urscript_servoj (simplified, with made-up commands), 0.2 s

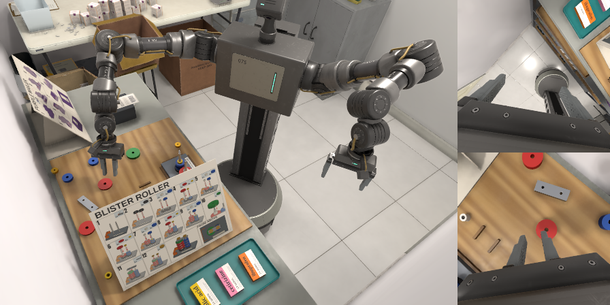R joints 104 49 -123 88 -48 3 -68, 633 -395 86, 34 12 -93, 33 -95 -1, 30. L joints -29 140 32 103 -69 38 137, 478 415 315, 0 0 -100, 0 -100 0, 110. Torso joints 735. Base. Camera 1188 245 1090, -63 -19 -75, -37 93 8
right: servoj([1.8187, 0.8471, -2.1412, 1.5361, -0.8411, 0.0480, -1.1870])
right: rq_move(186)
left: servoj([-0.5128, 2.4438, 0.5520, 1.8042, -1.2117, 0.6697, 2.3961])
left: rq_move(0)
set_torso([0.735])
set_base([0.000, 0.000, 0.0000])

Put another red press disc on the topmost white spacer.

right: servoj([1.7637, 0.8115, -2.1411, 1.4147, -0.8372, 0.0540, -1.1407])
right: rq_move(94)
left: servoj([-0.5114, 2.4433, 0.5523, 1.8059, -1.2123, 0.6699, 2.3969])
